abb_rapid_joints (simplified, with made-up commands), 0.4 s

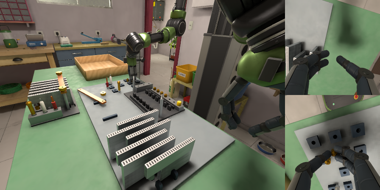R joints -10 -1 86 -38 -99 -71, 434 -225 40, 0 0 -100, 17 98 0, 6, tips 0 -11 146, 12 12 147, -12 12 147. L joints 16 14 91 -40 -97 -104, 523 418 179, 0 0 -100, -16 99 0, 16, tips 0 17 145, 12 -16 146, -12 -16 146. Torso joints 824. Base. Camera 804 479 348, -48 -74 -47, -85 53 2
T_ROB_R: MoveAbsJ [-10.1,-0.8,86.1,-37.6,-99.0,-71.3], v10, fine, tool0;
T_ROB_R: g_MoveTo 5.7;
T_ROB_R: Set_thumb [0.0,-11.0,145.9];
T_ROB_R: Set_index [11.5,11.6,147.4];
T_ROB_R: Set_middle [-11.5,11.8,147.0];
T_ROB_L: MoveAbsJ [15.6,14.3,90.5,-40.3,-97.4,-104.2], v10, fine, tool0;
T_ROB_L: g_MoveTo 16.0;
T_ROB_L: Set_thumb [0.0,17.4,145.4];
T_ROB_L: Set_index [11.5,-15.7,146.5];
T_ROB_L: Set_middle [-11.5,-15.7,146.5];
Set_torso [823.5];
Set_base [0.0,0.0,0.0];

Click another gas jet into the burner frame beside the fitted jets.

T_ROB_R: MoveAbsJ [-10.8,-1.1,88.5,-37.9,-100.6,-72.6], v30, fine, tool0;
T_ROB_R: g_MoveTo 0.0;
T_ROB_R: Set_thumb [0.0,-2.2,141.8];
T_ROB_R: Set_index [11.5,4.3,144.0];
T_ROB_R: Set_middle [-11.5,5.0,144.1];
T_ROB_L: g_MoveTo 16.2;
T_ROB_L: Set_thumb [0.0,17.1,145.6];
T_ROB_L: Set_index [11.5,-16.1,146.6];
T_ROB_L: Set_middle [-11.5,-16.1,146.6];
